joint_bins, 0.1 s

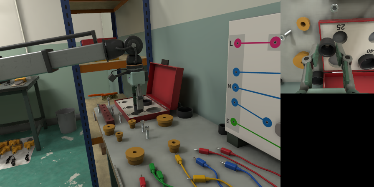R joints 13 95 167 172 0 -95 -12, 828 -176 70, 0 -1 -100, 1 100 -1, 36. Torso joints 524. Camera 611 -871 310, 30 92 -26, 94 -33 -8

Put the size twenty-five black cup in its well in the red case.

127 128 128 128 128 128 129 70 128
